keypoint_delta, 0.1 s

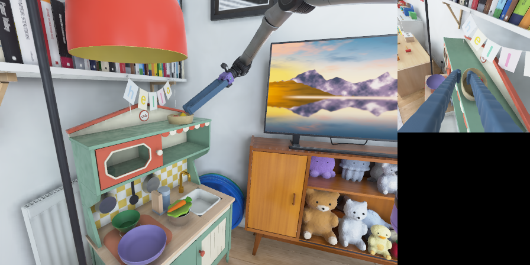R -52 117 1028, -75 57 -33, -47 -11 88, 22. Camera 1209, 0 24 97, 100 1 0

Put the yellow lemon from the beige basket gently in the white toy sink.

R512492487489505524503509521
